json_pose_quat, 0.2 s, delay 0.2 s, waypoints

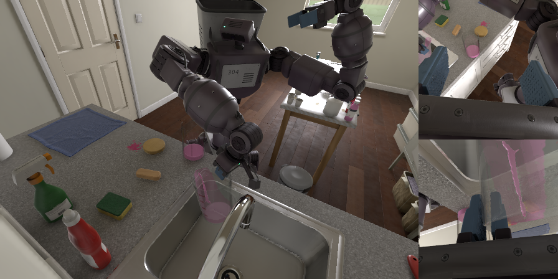R 702 -246 1050, -23 -23 -95, 52 -85 8, 10. L 407 90 1439, -14 -92 -37, -97 20 -14, 94. Camera 1127 -413 1532, -76 21 -61, 24 97 4
{"right": {"position": [0.702, -0.246, 1.050], "rotation": [0.082, 0.951, 0.263, -0.142], "gripper": 0.010}, "left": {"position": [0.407, 0.090, 1.439], "rotation": [0.399, 0.491, -0.665, 0.397], "gripper": 0.094}}

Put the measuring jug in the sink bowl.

{"right": {"position": [0.723, -0.254, 0.976], "rotation": [0.135, 0.891, 0.389, -0.193], "gripper": 0.000}}
